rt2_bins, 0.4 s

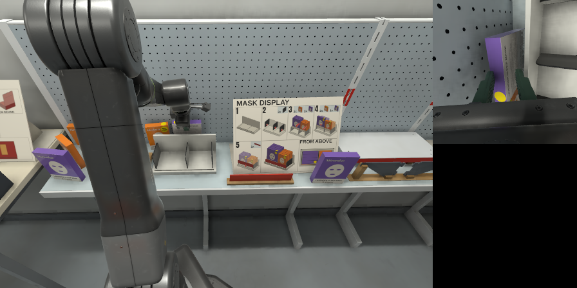R 514 -346 153, 39 -27 -88, -73 49 -47, 33. Base. Head -36 42. Camera -102 -50 653, 60 -43 -67, -59 -81 0

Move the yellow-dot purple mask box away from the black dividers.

0 118 135 127 116 112 129 179 128 128 128 128 128
